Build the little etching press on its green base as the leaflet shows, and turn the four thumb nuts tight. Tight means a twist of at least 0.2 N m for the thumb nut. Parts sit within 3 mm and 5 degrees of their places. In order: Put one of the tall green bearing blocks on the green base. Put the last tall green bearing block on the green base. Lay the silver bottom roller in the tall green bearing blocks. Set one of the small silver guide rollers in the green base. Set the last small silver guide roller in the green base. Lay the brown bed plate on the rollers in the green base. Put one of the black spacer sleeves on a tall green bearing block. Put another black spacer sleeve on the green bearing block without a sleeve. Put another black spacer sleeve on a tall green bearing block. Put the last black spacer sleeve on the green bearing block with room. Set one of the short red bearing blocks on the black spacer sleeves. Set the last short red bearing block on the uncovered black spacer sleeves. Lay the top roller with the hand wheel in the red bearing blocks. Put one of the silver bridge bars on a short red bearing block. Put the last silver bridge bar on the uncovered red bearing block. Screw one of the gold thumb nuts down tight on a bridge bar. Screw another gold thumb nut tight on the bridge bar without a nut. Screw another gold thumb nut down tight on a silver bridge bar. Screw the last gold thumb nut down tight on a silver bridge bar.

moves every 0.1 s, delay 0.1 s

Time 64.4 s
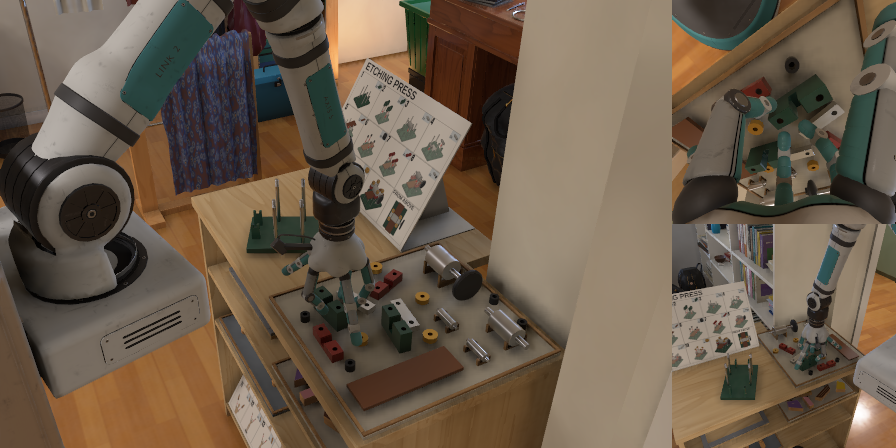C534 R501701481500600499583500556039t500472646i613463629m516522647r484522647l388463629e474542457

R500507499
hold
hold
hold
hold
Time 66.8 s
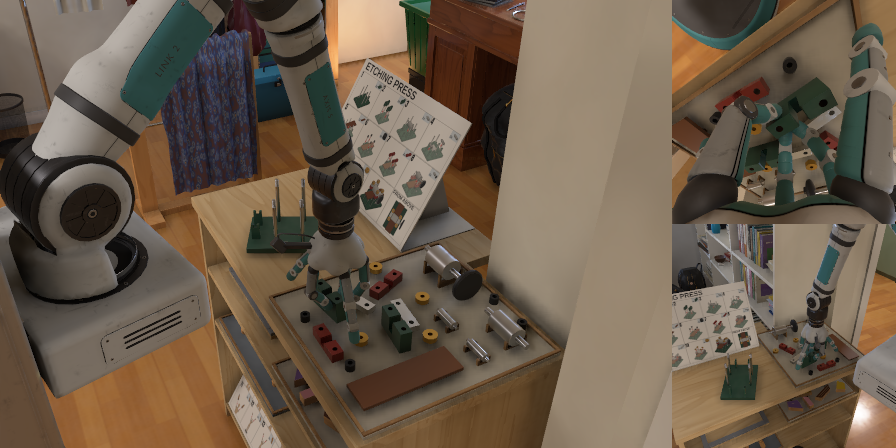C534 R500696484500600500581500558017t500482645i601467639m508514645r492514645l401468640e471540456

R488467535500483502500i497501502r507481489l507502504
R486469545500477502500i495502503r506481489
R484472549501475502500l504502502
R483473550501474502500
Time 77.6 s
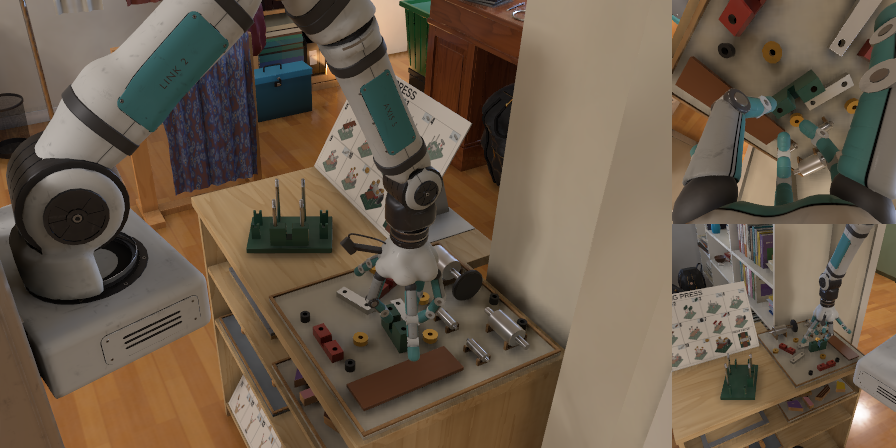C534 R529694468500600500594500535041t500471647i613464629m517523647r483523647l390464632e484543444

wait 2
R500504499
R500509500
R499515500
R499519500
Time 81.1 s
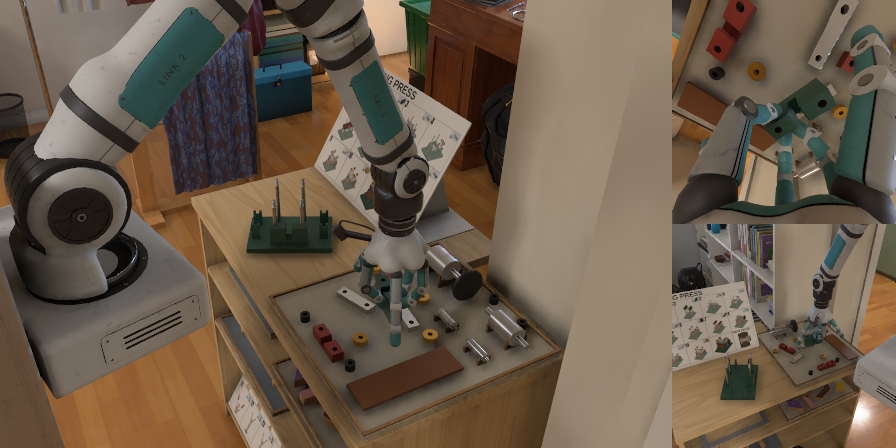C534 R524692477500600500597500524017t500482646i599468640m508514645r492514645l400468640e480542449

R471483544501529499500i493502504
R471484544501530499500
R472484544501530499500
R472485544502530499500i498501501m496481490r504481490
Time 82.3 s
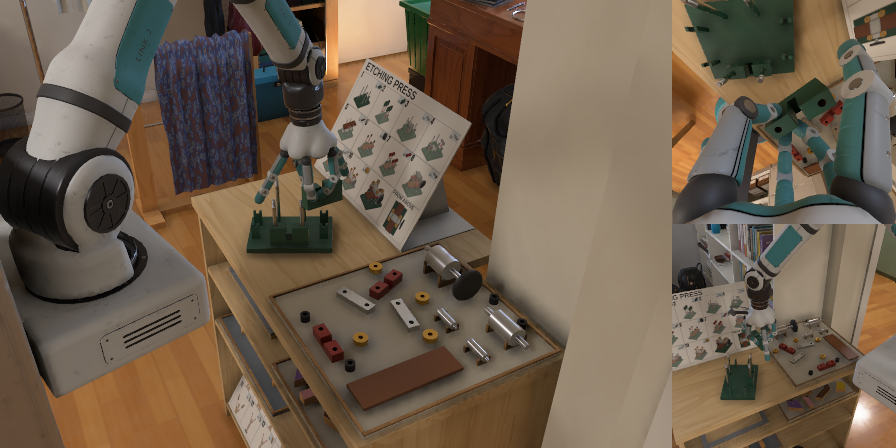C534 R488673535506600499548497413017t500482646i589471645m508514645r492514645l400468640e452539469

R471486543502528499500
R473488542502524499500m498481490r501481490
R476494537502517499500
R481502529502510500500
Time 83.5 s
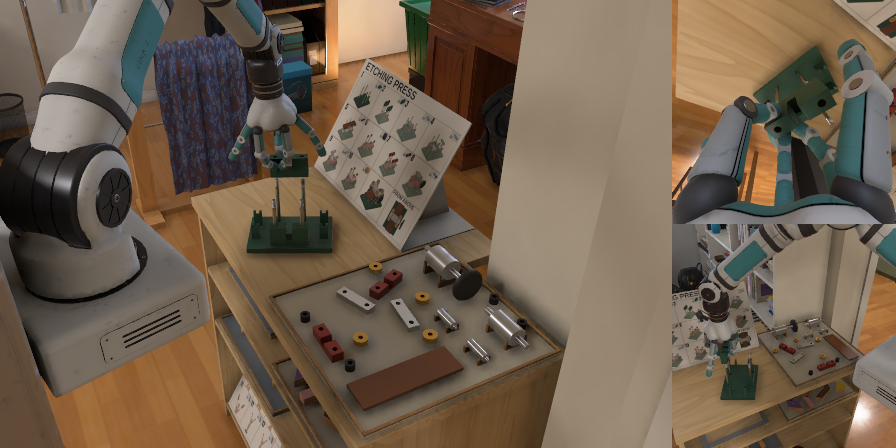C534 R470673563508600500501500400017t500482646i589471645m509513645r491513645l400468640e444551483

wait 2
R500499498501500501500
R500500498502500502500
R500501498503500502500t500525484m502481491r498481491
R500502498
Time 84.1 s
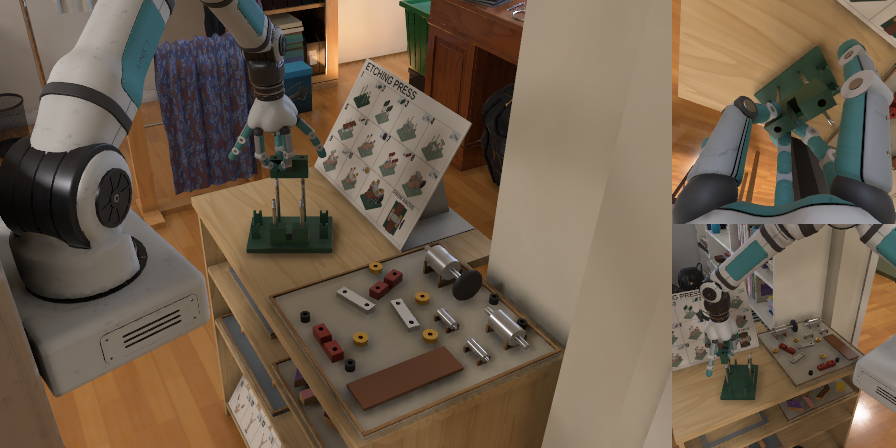C534 R470674563506600502501502400017t500481646i589471645m509513645r491513645l400468640e445551483

R499503499
R499503499
R500503499m503481492r497481492
R500503498
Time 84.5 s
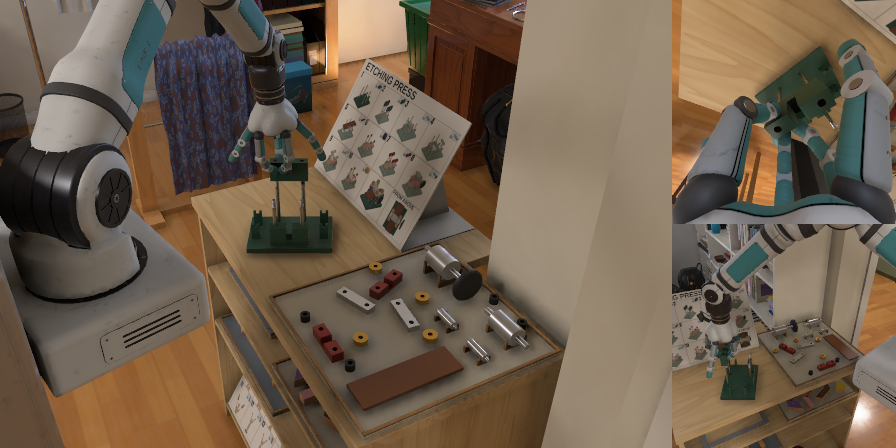C534 R470676563505600503501503400017t500481646i589471645m509513645r491513645l400468640e445551483

R500504498
R500504499
R500503499
R500503499
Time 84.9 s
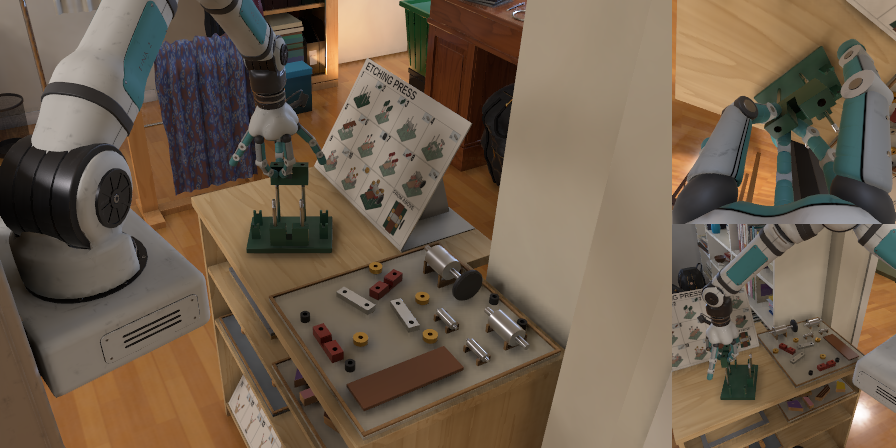C534 R470678563505600503501502400018t500481646i589471645m509513646r491513645l400468640e445552484

R500503499t500525483m504480491r496481492
R500503499
R500502499
R501500499
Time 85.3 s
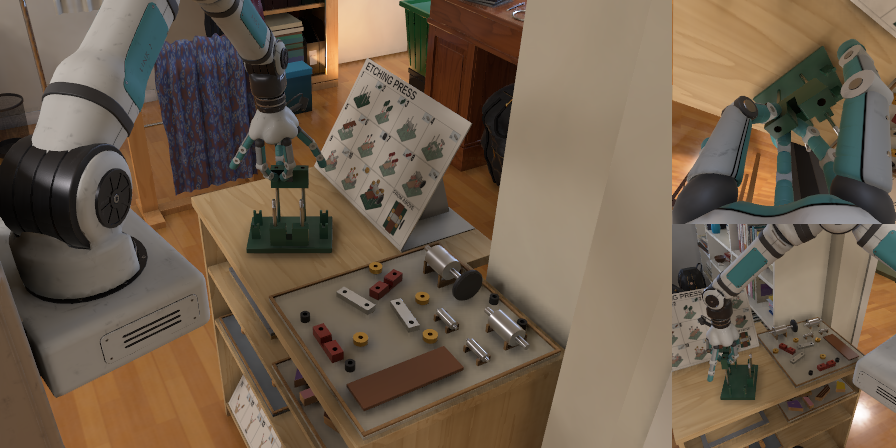C534 R470680563505600502501502400018t500481646i589471645m510513646r491513645l400468640e445553484

R501499498
R500498497
R498498497t500526483m504481491r495481492
R497498499
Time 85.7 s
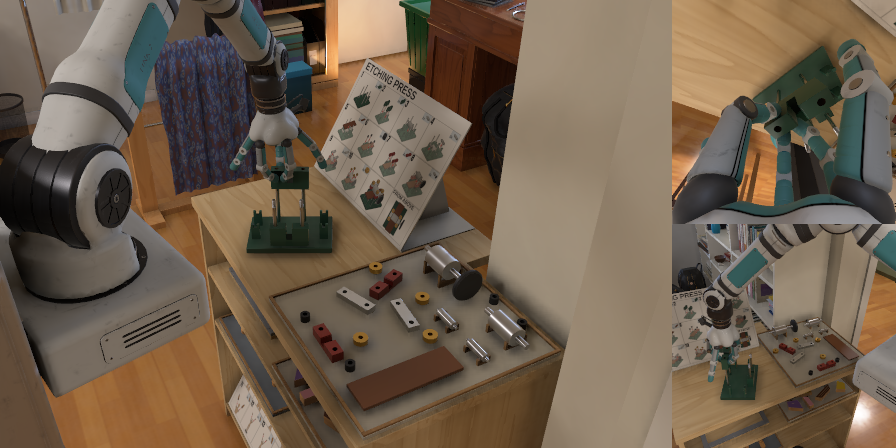C534 R470680563505600503501503400018t500481646i589471645m510513646r491513645l400468640e446553484

R498499501
R500498502
hold
R501498499
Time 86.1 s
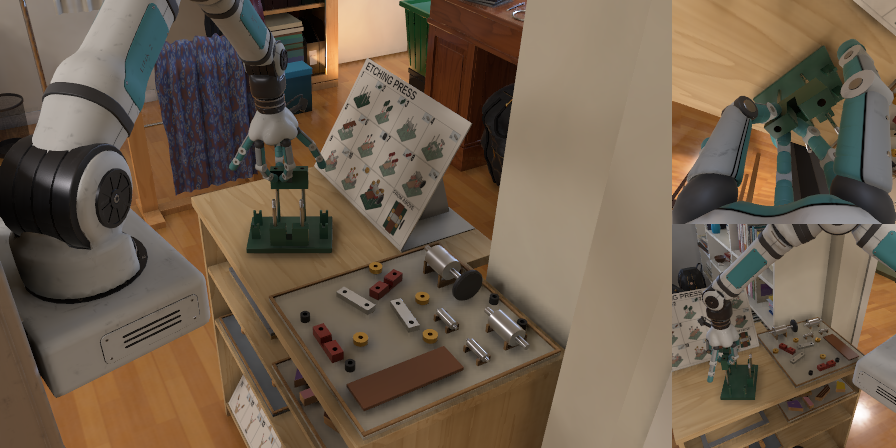C534 R470680563505600502501502400018t500481646i589471645m510513645r491513645l400468640e445554485

R500499499
R500501499m504481492r494481492
R500502499
hold
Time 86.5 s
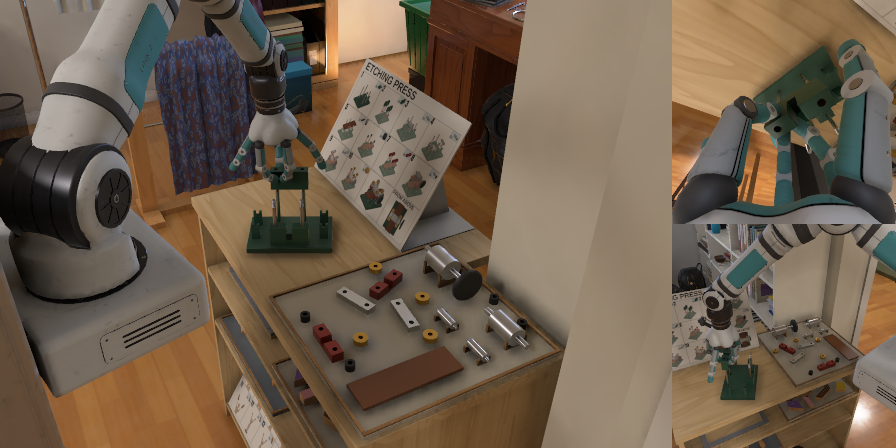C534 R470681563505600503501502400018t500481646i589471645m510513645r490513645l400468640e445554485

hold
hold
R500504499
R500511499
R500521499
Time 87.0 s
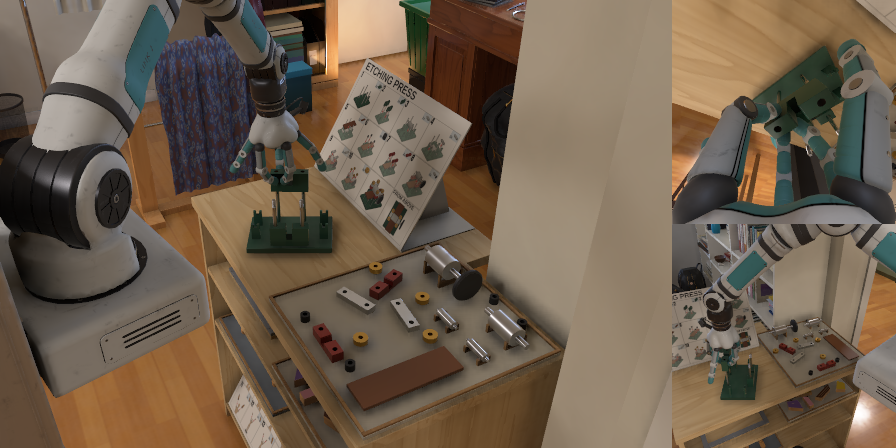C534 R470684563505600502501502400018t500481646i589471645m510513646r490513645l400468640e446556486

R500528499
R500532499
R500532499
R499526499
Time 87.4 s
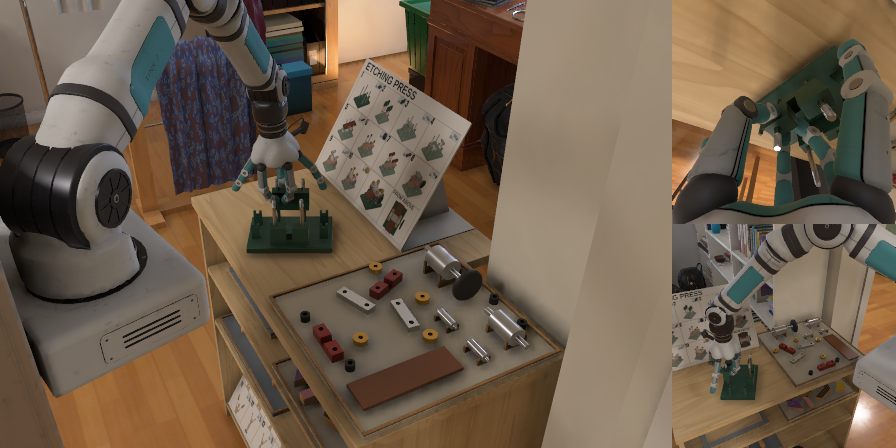C534 R470697563505600502501502400018t500481646i589471645m510513646r490513645l400468640e447564490

R499517499
R500508499
hold
Rt500526482r494482493
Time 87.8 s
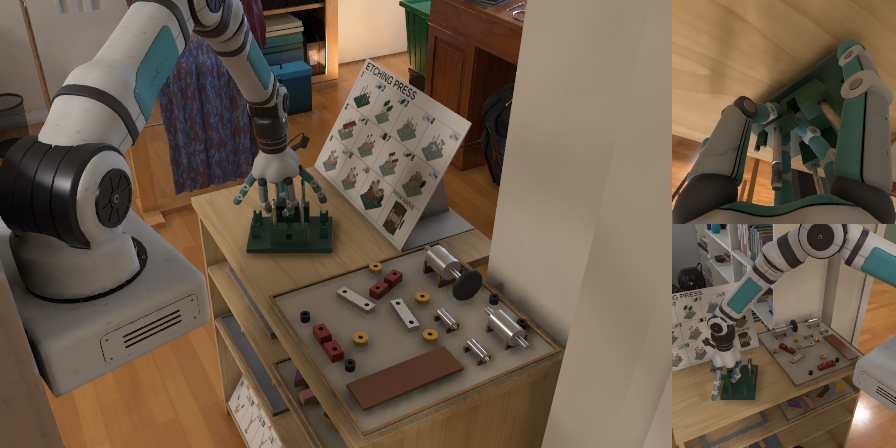C534 R470702563505600503501503400018t500481646i589471645m510513646r490513645l400468640e447567492

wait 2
Rt500514492m500491496r499491497
Rt500500501m500499500r500499500
Rt500499500m501500500r499500500
Rm501500500r499500500
Rt500500499m502500499r498500499
Rt500499499r498500499
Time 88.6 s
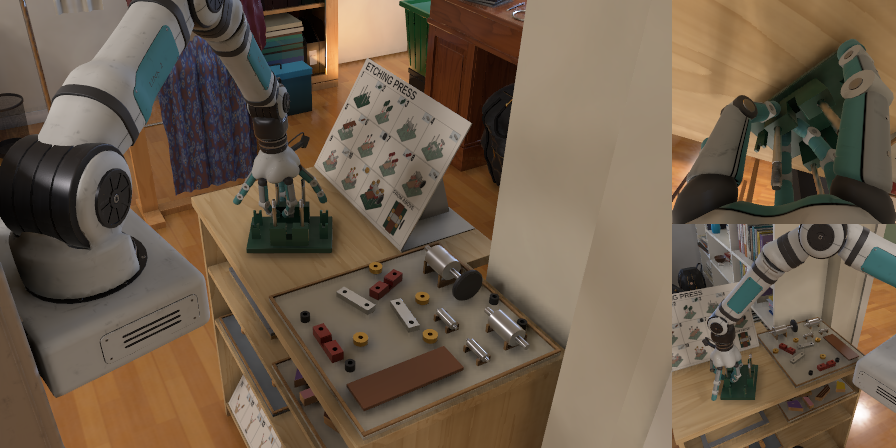C534 R470702563505600503501503400023t500479647i589471645m511515646r490515646l400468640e447567492

Rt500495499i502500499m505504499r496504499l499500499
Rt500490499i512496493m508508500r492508500l493498495
Rt500489501i516495491m509512501r491512501
Rt500493501i515495490m505508501r494508501l492497493
Ri512496491l493497494
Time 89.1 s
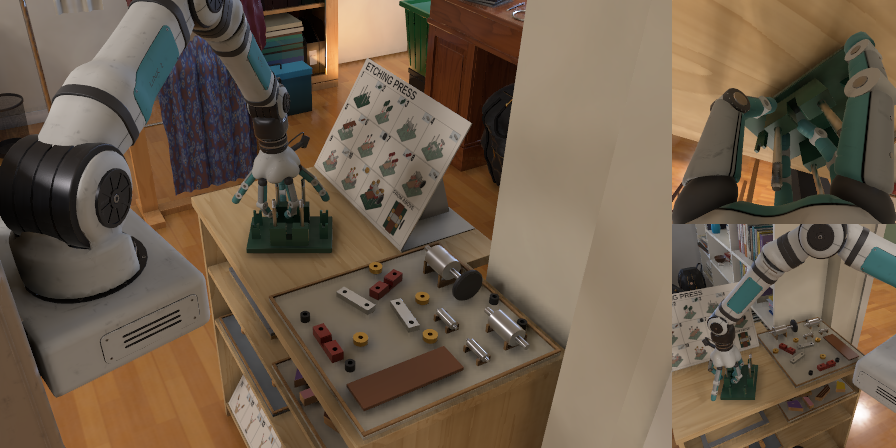C534 R470702563505600503501503400040t500470646i599468640m517522646r484522646l396467637e447567492

Ri505498495l494498494
Ri508497493
Ri506498495
R499494499
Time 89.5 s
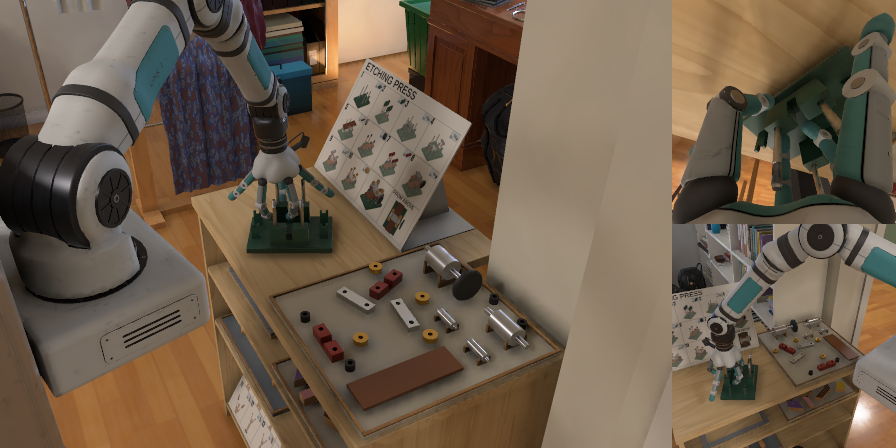C534 R470702563505600503501503400048t500468647i608465633m519526646r481526646l391465632e447567492

R499488499i503499497l498499498
R500476499l495498496
R500462498
R501453498l496499496
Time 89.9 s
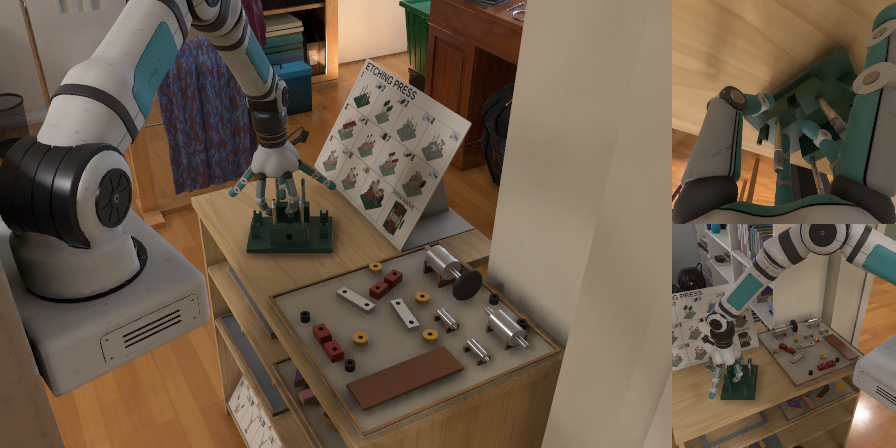C534 R470695563505600503501503400049t500468647i612463629m519526646r481526646l390464632e447561489

R502454497
R509464492499498500500
R520476483499495500500
R532487473499490499500
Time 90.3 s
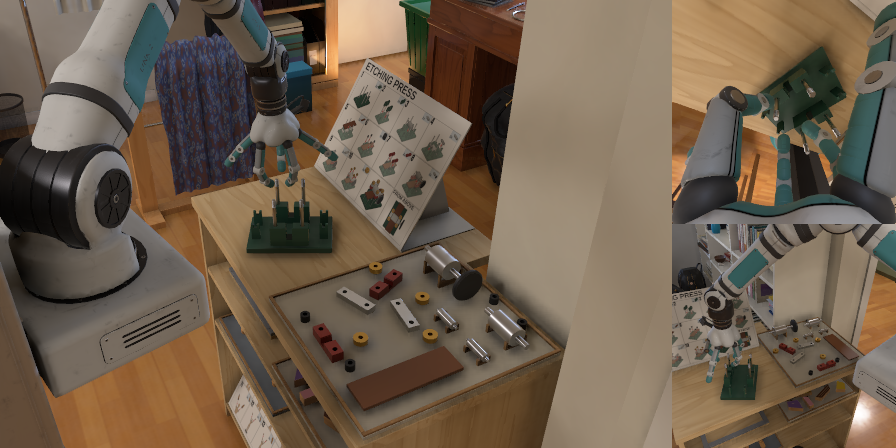C534 R472678561506600503503502400049t500468647i613463629m519526646r481526646l388464629e447551482

R540495466500483499500
R543500462499477498500
R544502461499474497500
R544503463499473497500
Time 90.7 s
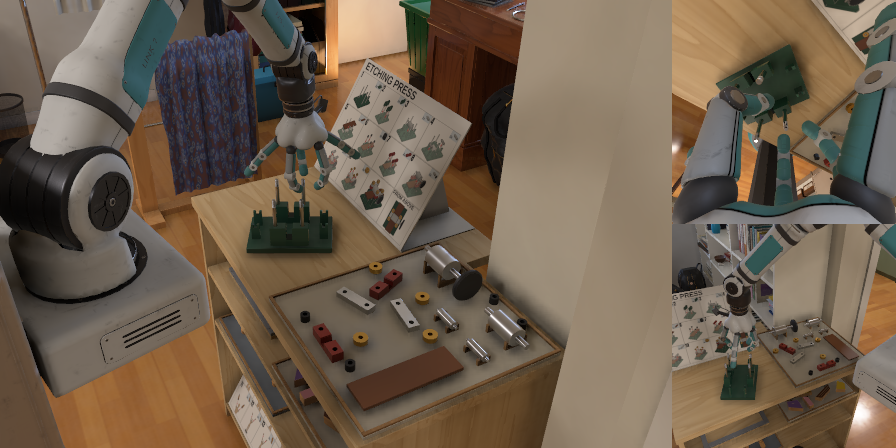C534 R490677547507600504530501405049t500468647i613463629m519526646r481526646l388464629e455545475

R544503463498473497500
R543503463498473497500
R543503462498473497500
R543504462498473497500
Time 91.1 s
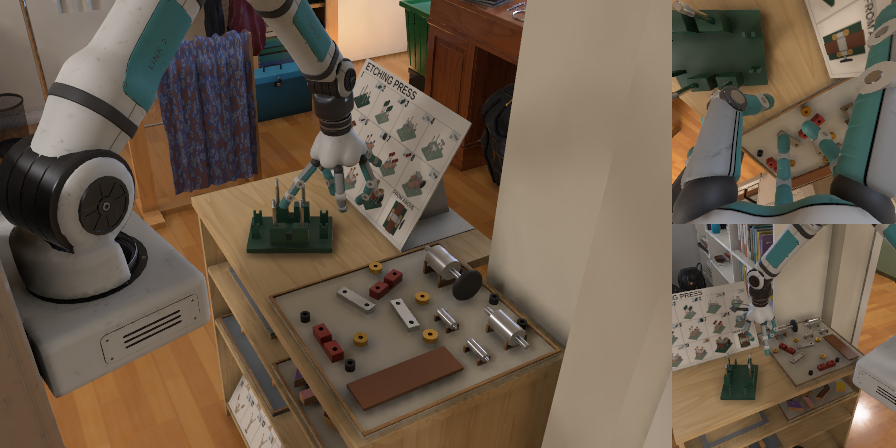C534 R508679532509600505565498424049t500468647i613463629m519526646r481526646l388464629e464544468

R544503463498473497500
R543503463498473496500
R543503462498473496500
R543503463498473496500
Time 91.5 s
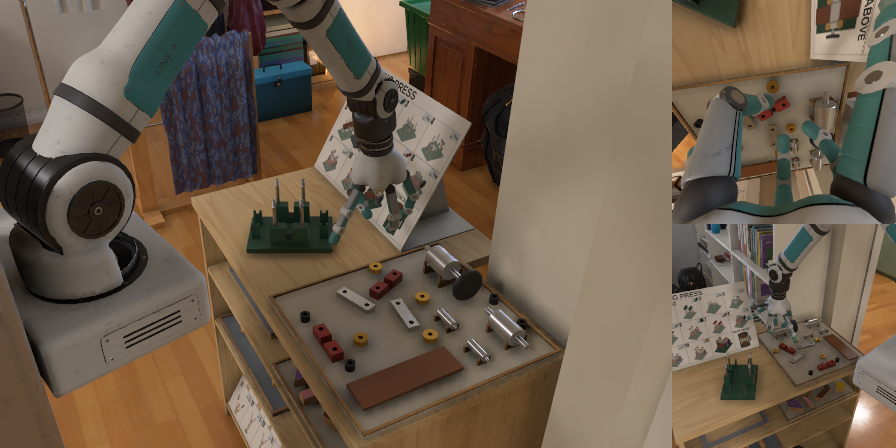C534 R525680518511599506587493451049t500468647i613463629m519526646r481526646l388464629e470544462

R544503463497473496500
R544504463497473496500
R543503463497473496500
R543503463497473496500
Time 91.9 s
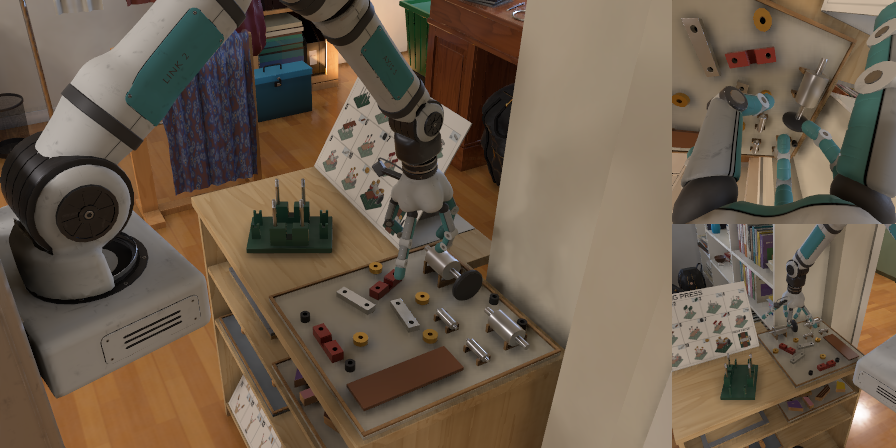C534 R546682501514599507599487494049t500468647i613463629m519526646r481526646l388464629e482547453

R543503463497473496500
R544504462497474496500
R544506462497477496500
R540510465497482497500
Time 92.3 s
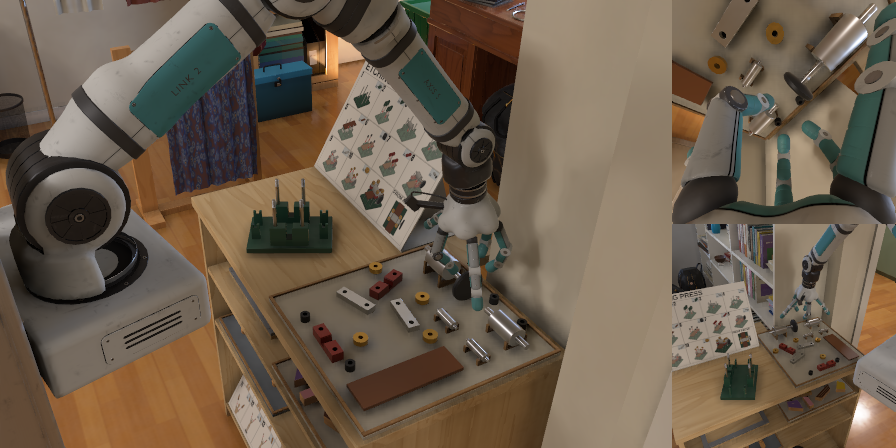C534 R565684485515598509593482532049t500468647i613463629m519526646r481526646l388464629e491552445

R533515472498489498500
R522520481499495498500
R510522490
R502518497
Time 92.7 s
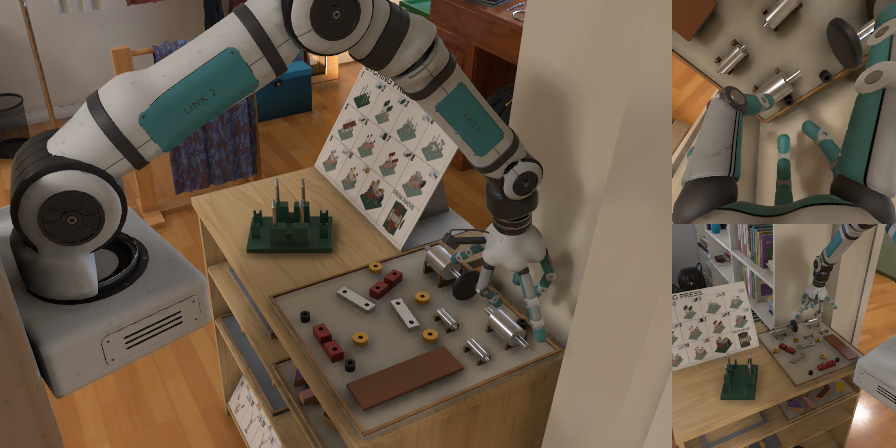C534 R577690475516598509587481546049t500468647i613463629m519526646r481526646l388464629e497559442

hold
R499500500
hold
hold
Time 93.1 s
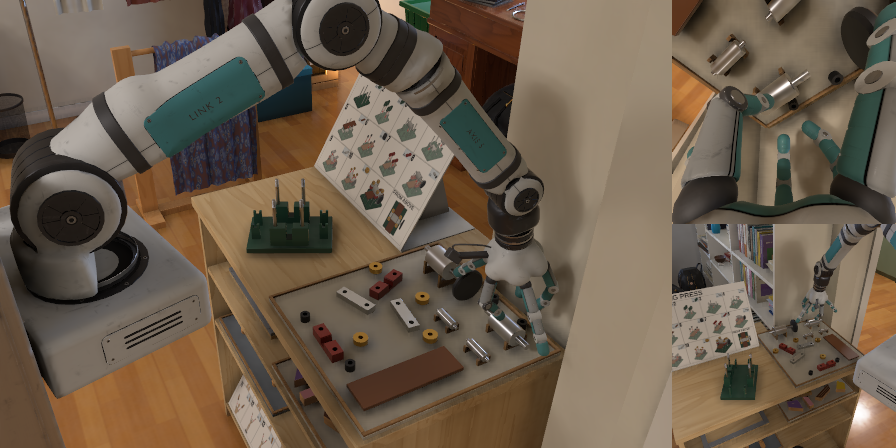C534 R578695474517598509587481546049t500468647i613463629m519526646r481526646l388464629e499562442

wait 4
Rt500492500i502499498m496496501r504496501l500500499
Ri493502506
Rt500493500i488504510m497496500r503496500l501500500
hold
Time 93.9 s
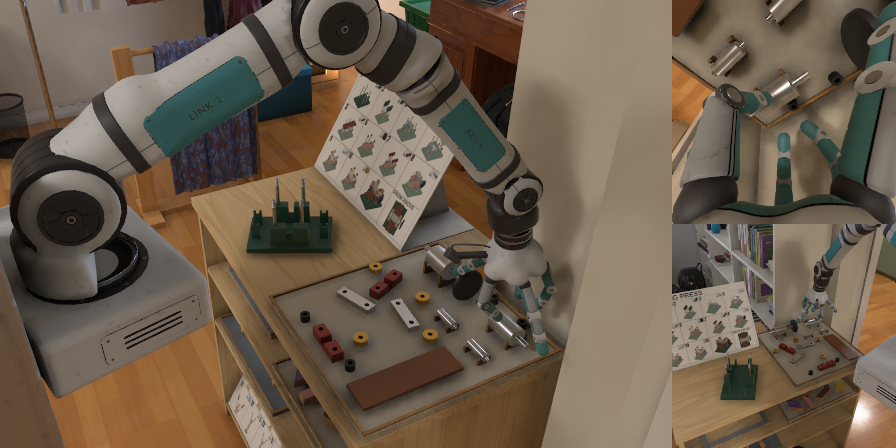C534 R577695474517598509587481546048t500461647i611464631m516523647r484523647l388464629e499562442

Ri490503507
Ri494502504
Ri495502503
Ri495502503
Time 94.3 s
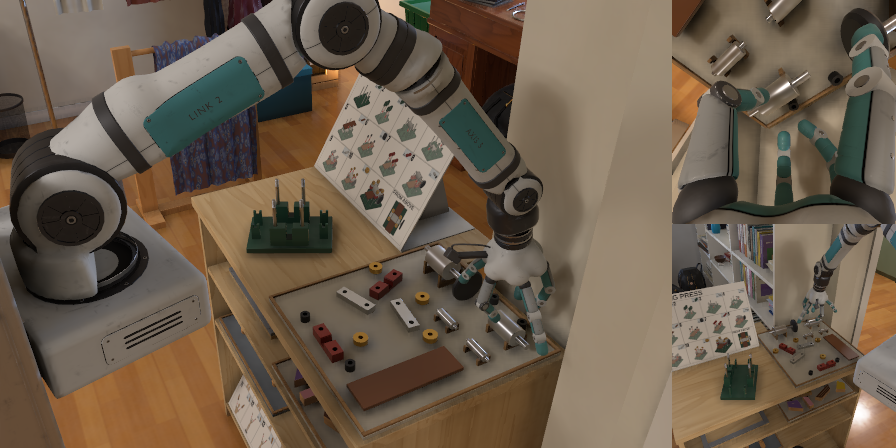C534 R577695474517598509587481545047t500459647i600467640m516522647r484522647l389464630e499562442

hold
Ri496501502
Ri497501501
hold
R499500499
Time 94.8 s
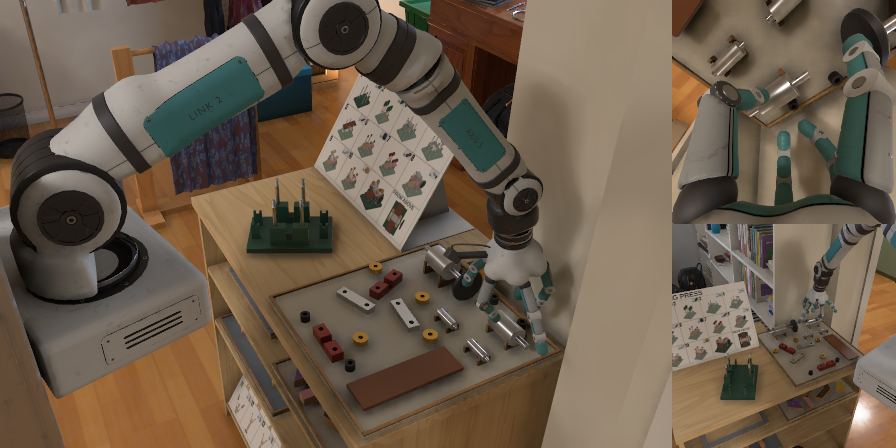C534 R577695474517598509587481545047t500459647i593470643m516522647r484522647l389464630e499562442

R499504499
R499509499
R500516500
R499522500500499500500
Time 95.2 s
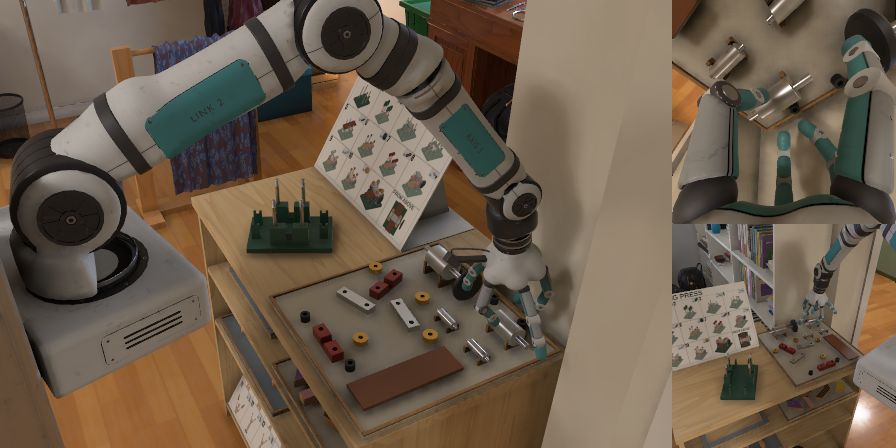C534 R577699474517598509587481545047t500459647i593470643m516522647r484522647l389464630e500565443

R499521500
R499515499500500500500
R499508499
hold
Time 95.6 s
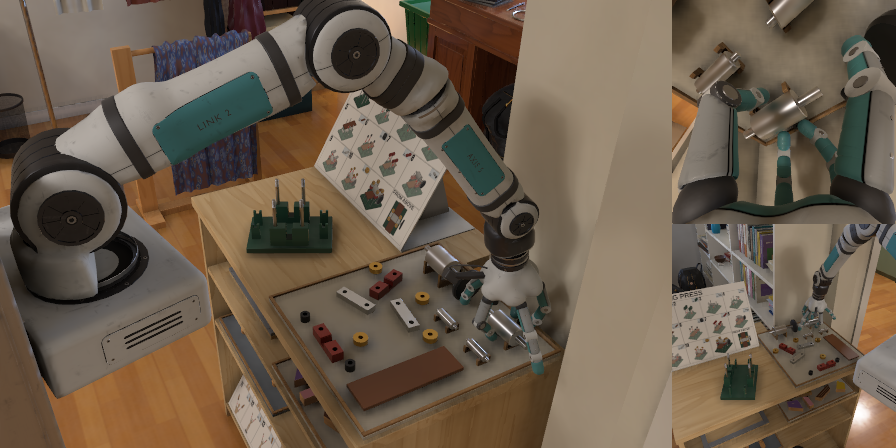C534 R577706474516598509587481546047t500459647i593470643m516522647r484522647l389464630e502569443

hold
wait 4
Rt500511501m496495500r504495500
Rm492489494r508490494
Rt500512501r508490494
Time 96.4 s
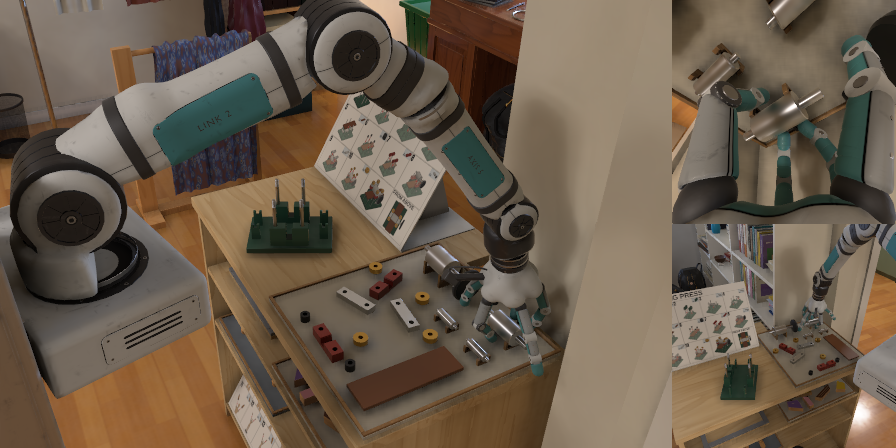C534 R577707474517598509587481546045t500461647i593470643m515521647r485521647l389464630e502570444

Rt500514499m493490494r507490494
Rt500515497m493490493r506490493
Rt500519495m494490493r506489493
Rt500523490m495490493r505489493
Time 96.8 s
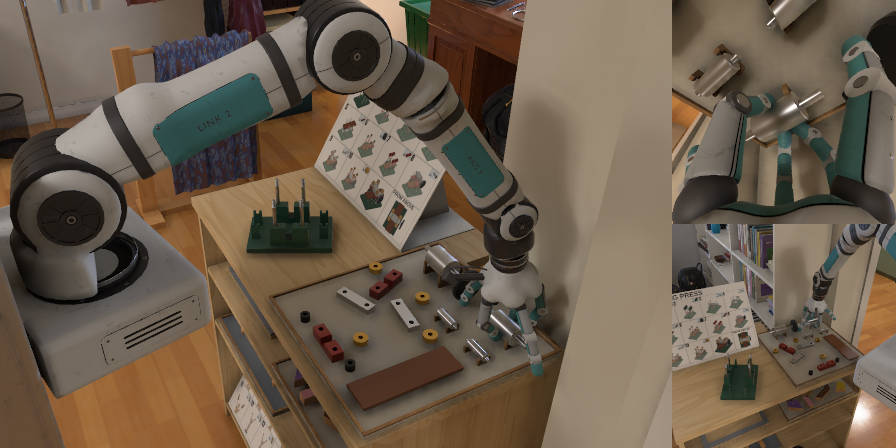C534 R577707474517598509587481546027t500468650i593470643m509514643r491514643l389464630e502570444

Rt500525488
Rt500525488r504490494
Rt500526487m497490494
hold
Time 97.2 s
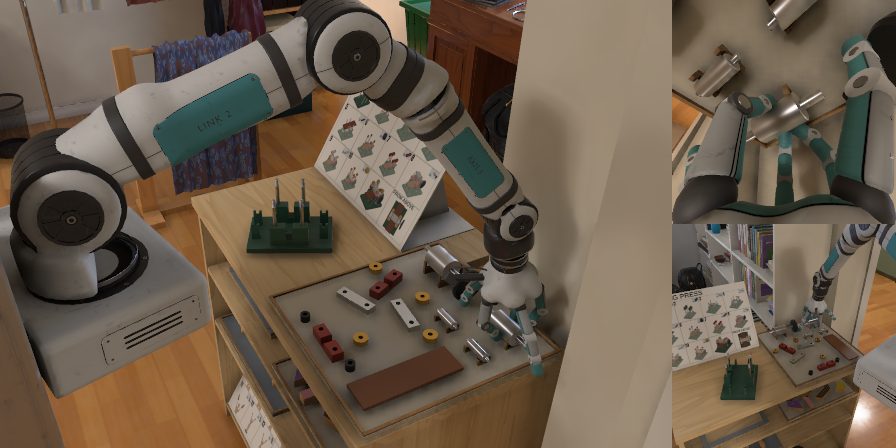C534 R577707474516598509587481546026t500470650i593470643m508515642r492515642l389464630e502570444

hold
hold
hold
R499497500
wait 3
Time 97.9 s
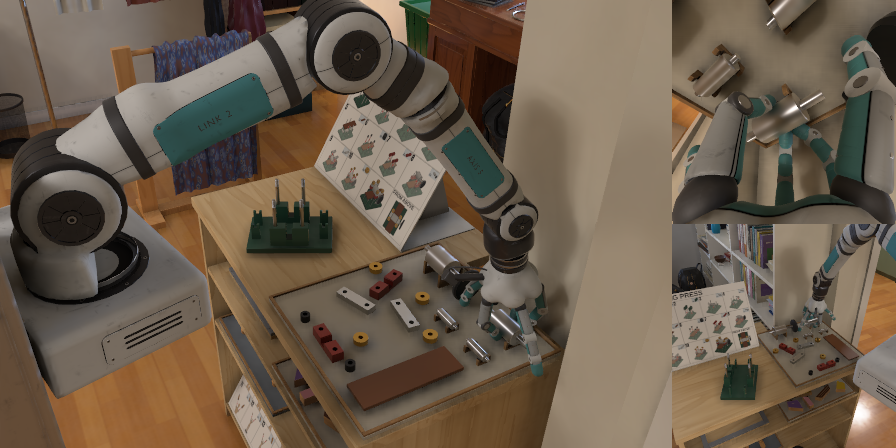C534 R577707475517598509587481546027t500471649i593470643m509515642r492515642l389464630e502570444

R499492499
R499485499
R500475500
R499467500
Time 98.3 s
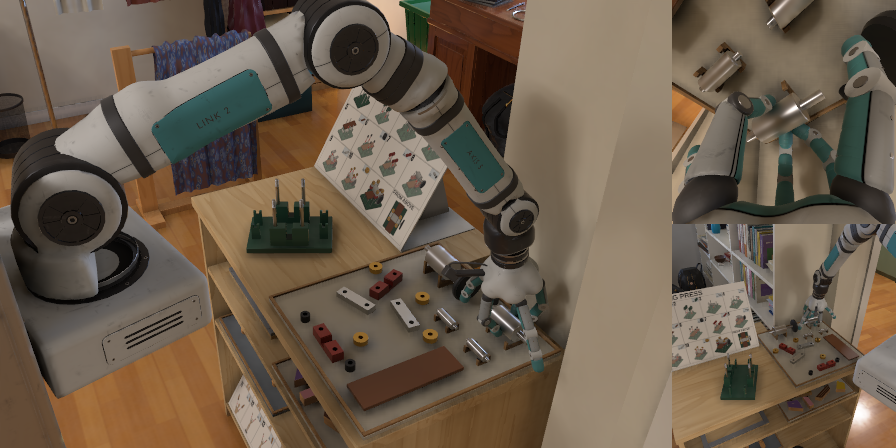C534 R577702474517598509587481546027t500471649i593470643m509515642r492516642l389464630e501566443

R496465502
R491469506
R482476514500501501500
R472481521500502501500
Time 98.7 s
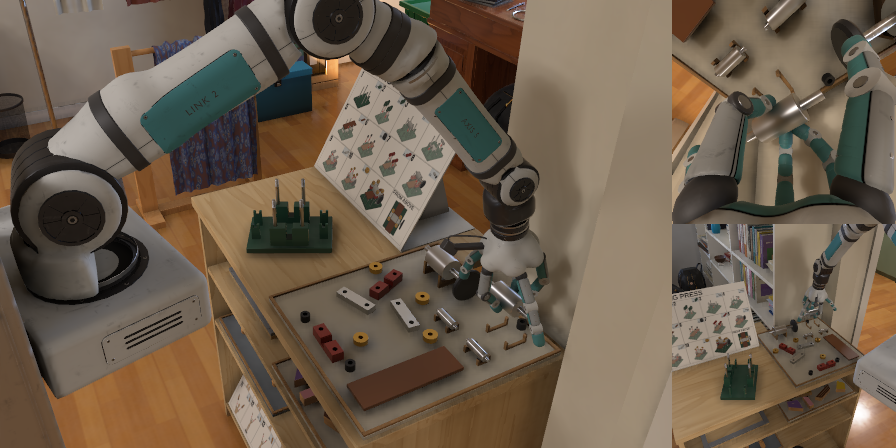C534 R574690477517598509587481545027t500471649i593470643m509515643r492516642l389464630e496557443

R465485527500504502500
R461487530500505503500
R460490531500506503500
R460491531500506503500
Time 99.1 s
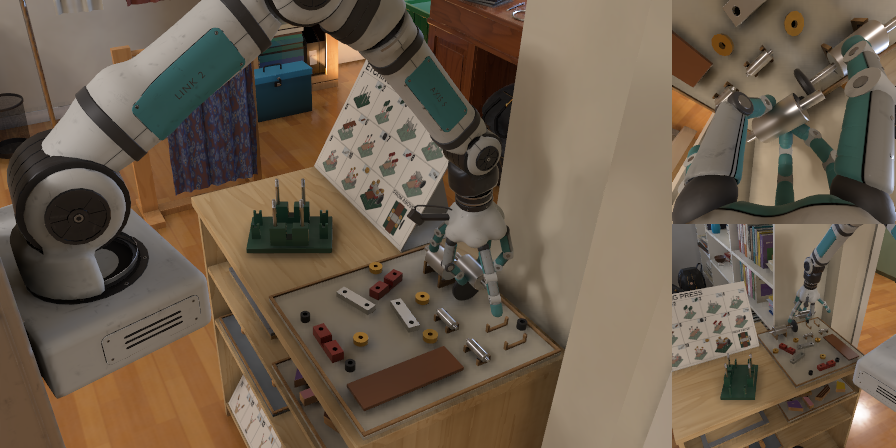C534 R560685488514599508590484540027t500471649i593470643m509516643r492516642l389464630e489551448

R459491531499506503500
R460491530499506503500
R460491530500506503500
R460491530500506503500
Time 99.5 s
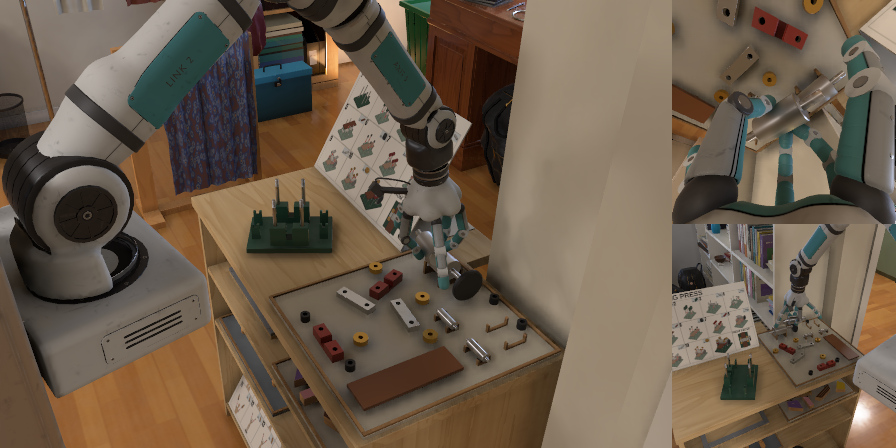C534 R541682503511599506594488531027t500471649i593470643m509516643r492516643l389464630e479546456

R460491531500506503500
R460491531500506503500
R460491530500506503500
R460491530499506503500
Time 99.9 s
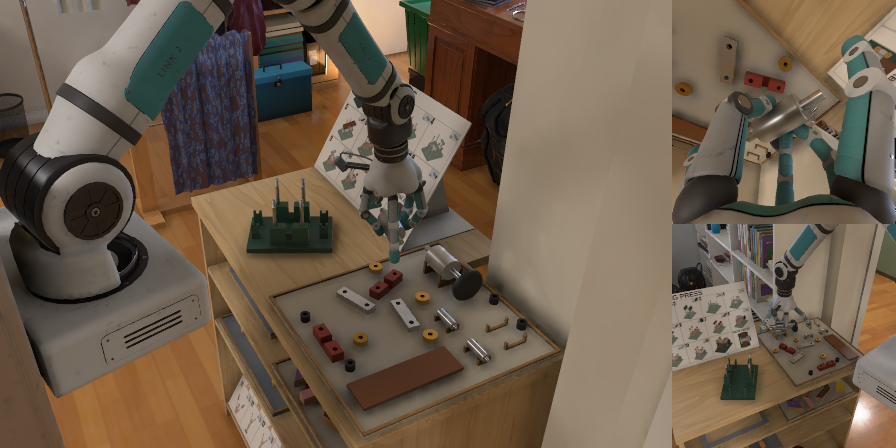C534 R526680515508600504597491523027t500471649i593470643m509516643r492516643l389464630e472544461

R461491530499506503500
R461491531500506503500
R460491530500506503500
R460491530500506503500
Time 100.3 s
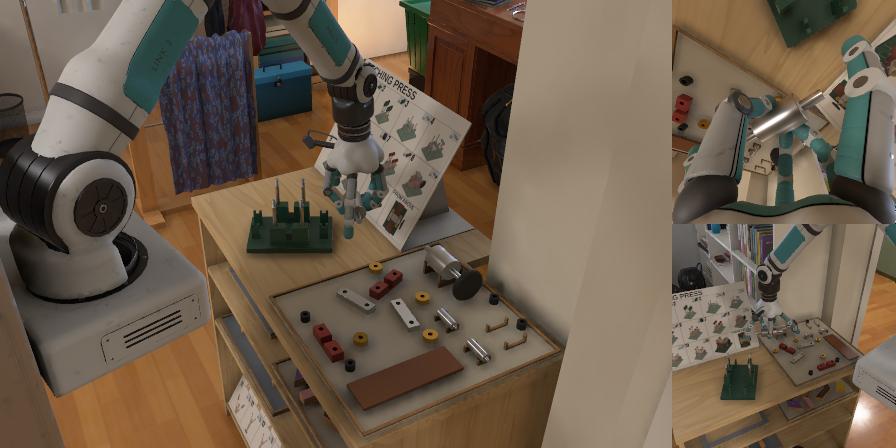C534 R507677531505600502599495513027t500471649i593470643m509516643r492516643l389464630e462543468

R460491530499506503500
R461491530499506503500
R461492530500505502500
R462495529500504502500
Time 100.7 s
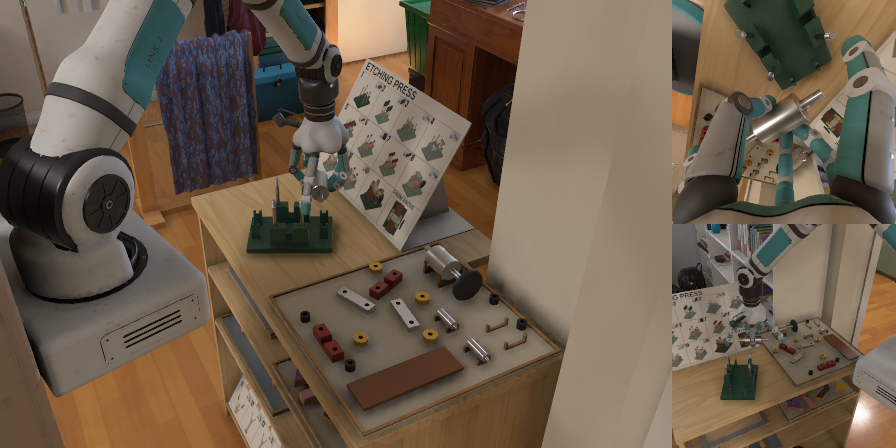C534 R490674544502600500600498504027t500471649i593470643m509516643r492516643l389464630e455545474

R467500525500503502500
R474505520
R484514511500501501500
R492521505
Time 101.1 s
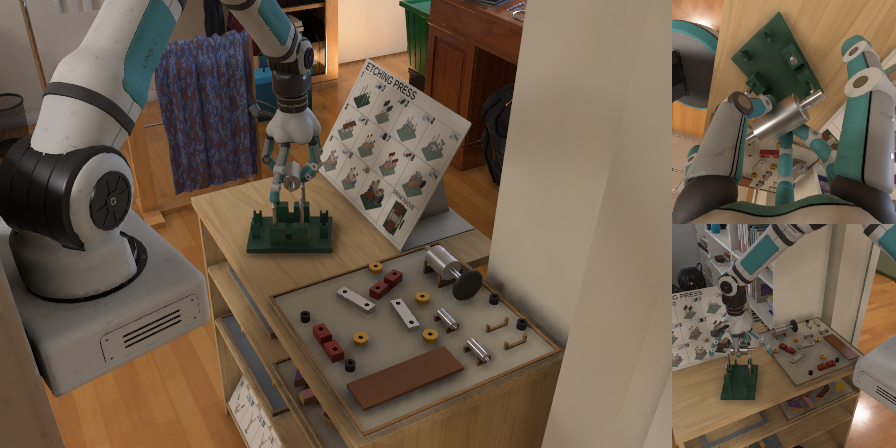C534 R478678553500600500600500501027t500471649i593470643m509516643r492516643l389464630e451549480

R497529501
R499532499
R500528498
R500519498
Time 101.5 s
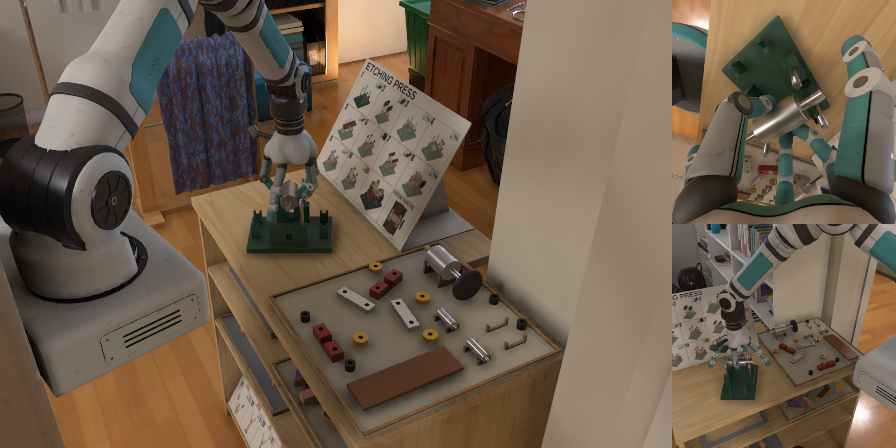C534 R477690554500600499600500501027t500471649i593470643m509516643r492516643l389464630e452555484

R500508498
hold
R500497499
hold
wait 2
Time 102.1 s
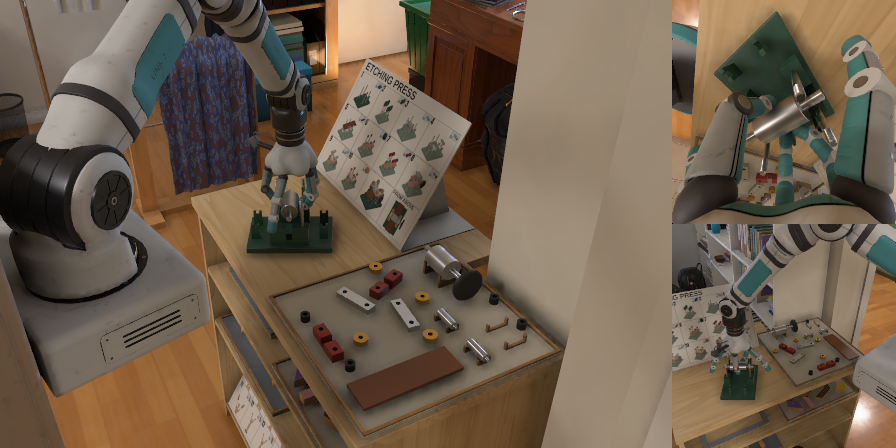C534 R477694554500600500600500501027t500471649i593470643m509516643r492516643l389464630e452559486

hold
hold
hold
R500498498
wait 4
R499498498500501500500
R499500498499502500500
R499502498
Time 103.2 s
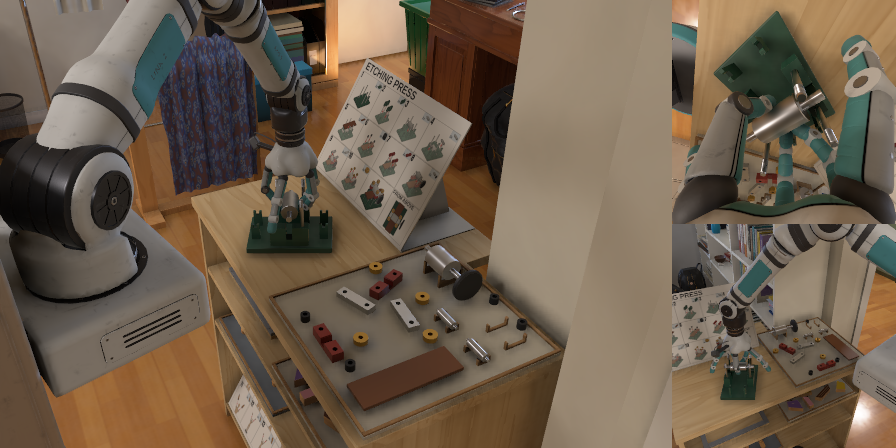C534 R477695554500600500600500500027t500471649i593470643m509516643r492516643l389464630e452559486

R500503499
R500503499
R500502498
R500502498
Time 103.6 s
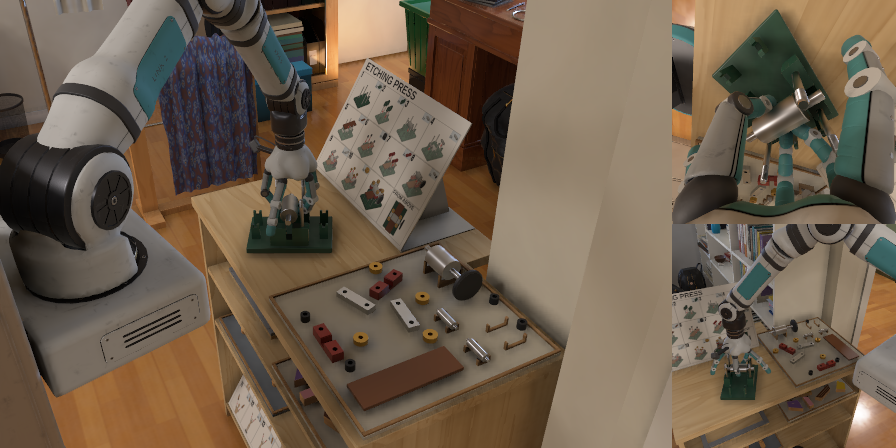C534 R477697553500600499600500499027t500471649i593470643m509516643r492516643l389464630e453561487

R500502499
R500503499
R500503499
R500503499
